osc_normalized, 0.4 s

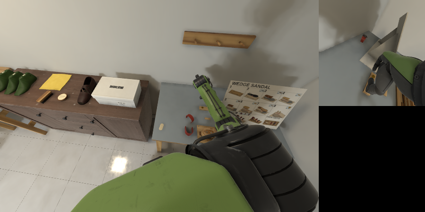R 412 -519 89, 5 -3 -100, -43 -90 0, 14, tips 17 27 106, 17 67 107, 6 43 74, -10 41 67. Base. Head -22 58. Camera 114 -26 731, 49 -20 -85, -38 -93 0

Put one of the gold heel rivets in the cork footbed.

[-0.048, -0.166, -0.022, -0.082, -0.084, -0.698, 0.70, 0.000, 0.000, 0.000, 0.000, 0.000, 0.000, 0.000, 0.000, 0.000, 0.000, 0.000, 0.000, 0.000, 0.000, 0.000, 0.000, 0.000]
